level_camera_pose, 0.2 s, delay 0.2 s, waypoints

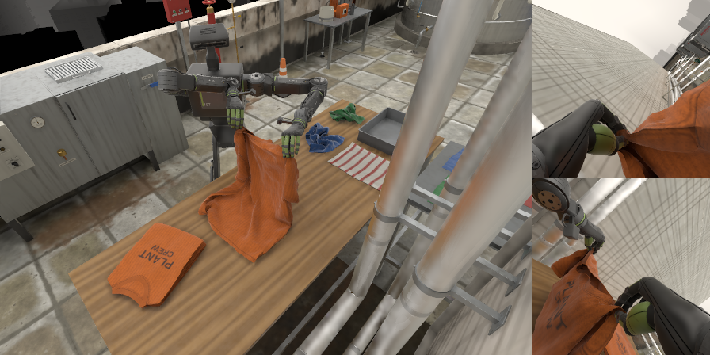R -153 745 1139, -3 81 -58, 28 -55 -78, 0, tips 15 45 122, 22 60 125, 4 60 125, -13 54 121, -28 56 109. L 54 750 929, -14 66 -73, 40 72 57, 0, tips 13 -40 125, 21 -50 125, 5 -51 125, -12 -47 122, -28 -49 109. Base. Camera 1113, -3 68 73, 100 4 0
R462686535497581442528445422000t500500500i500500500m500500500r500500500l500500500 L513688482486566427540572557000t500500500i500500500m500500500r500500500l500500500 B500500500

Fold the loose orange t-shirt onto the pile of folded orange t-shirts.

R452686529499581441530444423000t504522489i499483493m500491496r500501500 L501687475488566426538572558000t505466483i498519491m499509495 B481525520
